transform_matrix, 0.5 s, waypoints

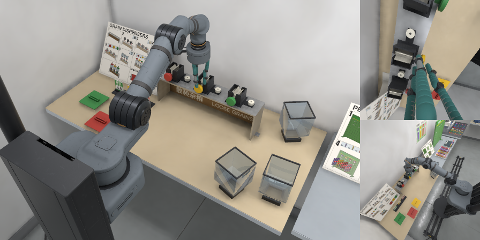R 741 69 234, 10 0 -99, -49 -87 -5, 32. Base. Camera -334 -531 1164, 60 40 -69, 54 -84 -1
matrix: 0.864 -0.492 0.102 0.741 -0.495 -0.869 -0.004 0.069 0.090 -0.047 -0.995 0.234; gripper: 0.032
base: 0.000 0.000 0.000

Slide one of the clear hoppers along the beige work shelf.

matrix: 0.881 -0.470 0.060 0.689 -0.473 -0.871 0.129 -0.017 -0.009 -0.142 -0.990 0.235; gripper: 0.030
